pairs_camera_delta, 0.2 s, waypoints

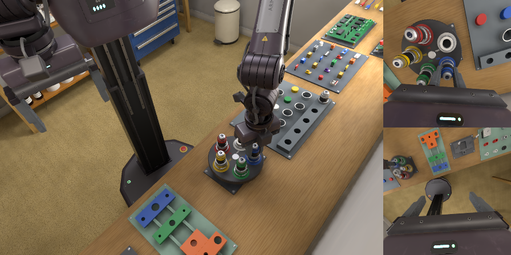R -216 -34 482, 10 64 76, -83 48 -29, 110. L 181 66 766, 10 64 76, 92 -36 18, 27. Base. Camera 1581, -10 -64 -76

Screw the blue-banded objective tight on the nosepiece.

R: position x=+0 y=+0 z=+0 | L: position x=-1 y=-1 z=+1 rotation rx=+2.7 ry=+16.9 rz=+20.2 grip=-27 | base forward=+0 left=+0 turn_left=+0.0
